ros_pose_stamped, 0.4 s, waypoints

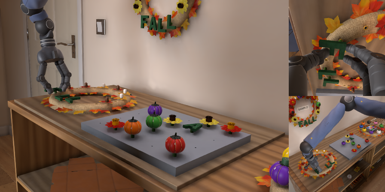R 783 151 78, -5 -24 -97, 96 -27 2, 32, tips 0 -28 176, 15 27 178, -15 26 178. Camera -162 -802 372, 85 47 -24, 49 -87 3
pose: {position: {x: 0.7830, y: 0.1511, z: 0.0777}, orientation: {x: 0.791, y: 0.599, z: -0.093, w: 0.082}}
gripper: {position: 0.0318}
thumb: {thumb_x: 0.0000, thumb_y: -0.0278, thumb_z: 0.1764}
index: {index_x: 0.0152, index_y: 0.0271, index_z: 0.1779}
middle: {middle_x: -0.0152, middle_y: 0.0257, middle_z: 0.1779}

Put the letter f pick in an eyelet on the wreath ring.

pose: {position: {x: 0.7829, y: 0.1505, z: 0.0772}, orientation: {x: 0.791, y: 0.599, z: -0.093, w: 0.082}}
gripper: {position: 0.0302}
